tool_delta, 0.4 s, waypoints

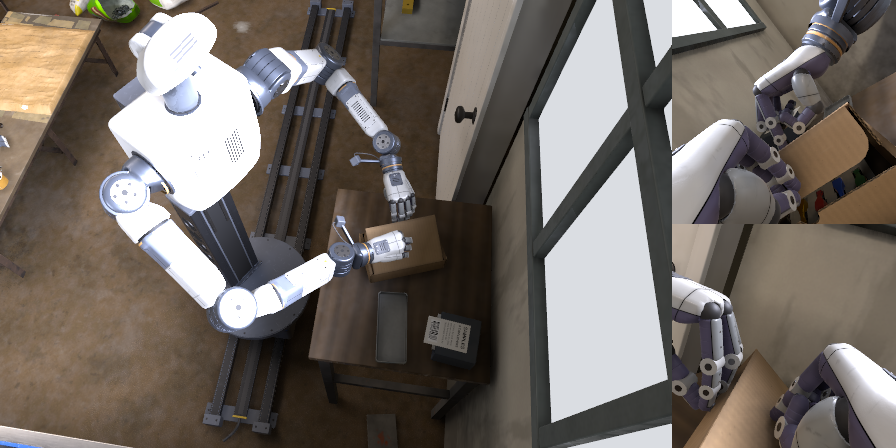R 147 1322 648, 48 78 40, 83 -55 8, 0, tips 21 44 80, 17 47 124, 6 43 74, -10 41 66, -22 39 60. L 134 1331 724, 10 86 -51, -18 52 84, 0, tips 15 -40 124, 21 -50 125, 4 -48 124, -13 -51 122, -27 -53 110. Base. Camera 1435, -3 88 47, 100 3 0

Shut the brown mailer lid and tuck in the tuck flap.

R501499501500500500500t501500500i500500500m500500500r500500501l500500500 L500496507504500500501t500497499i500502500m500498501 B500500500
